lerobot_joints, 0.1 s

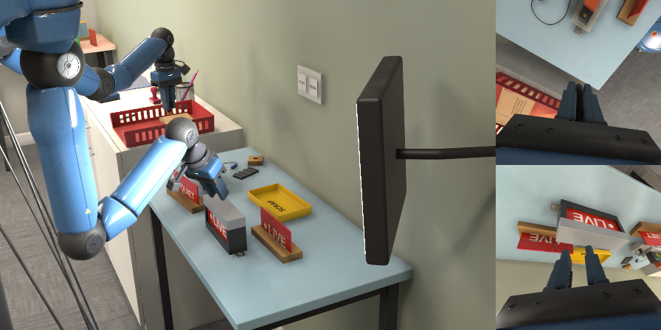R joints -11 -6 130 4 -93 -7, 463 -128 174, 47 16 -87, -32 95 0, 25. L joints 23 51 59 0 -109 77, 647 456 236, 0 0 -100, -99 -17 0, 13. Torso joints 725. Base. Camera -258 -1331 824, 52 76 -38, 81 -58 -5
{"right_j1.pos": -10.7, "right_j2.pos": -6.4, "right_j3.pos": 129.5, "right_j4.pos": 3.8, "right_j5.pos": -93.4, "right_j6.pos": -6.7, "right_grip.pos": 27, "left_j1.pos": 23.0, "left_j2.pos": 50.8, "left_j3.pos": 58.6, "left_j4.pos": -0.1, "left_j5.pos": -109.4, "left_j6.pos": 76.6, "left_grip.pos": 14, "t1.pos": 725.5, "forward.pos": 0.0, "left.pos": 0.0, "turn_left.pos": 0.0}

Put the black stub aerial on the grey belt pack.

{"right_j1.pos": -10.7, "right_j2.pos": -6.4, "right_j3.pos": 129.6, "right_j4.pos": 3.8, "right_j5.pos": -93.4, "right_j6.pos": -6.7, "right_grip.pos": 27, "left_j1.pos": 21.5, "left_j2.pos": 49.5, "left_j3.pos": 59.7, "left_j4.pos": 0.0, "left_j5.pos": -109.0, "left_j6.pos": 87.1, "left_grip.pos": 0, "t1.pos": 725.4, "forward.pos": -0.2, "left.pos": -0.1, "turn_left.pos": 0.0}
